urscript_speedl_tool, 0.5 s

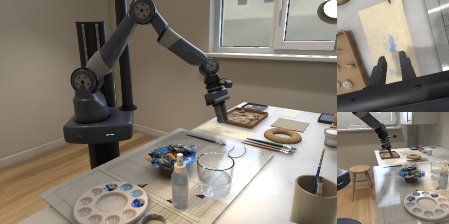R 221 339 977, 26 94 -22, -66 1 -75, 26. Camera 1141, -1 30 96, 100 2 0

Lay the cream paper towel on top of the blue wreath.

speedl(in_tool([-0.001, 0.000, 0.072, 0.00, 0.00, 0.00]), a=5)
rq_move(195)
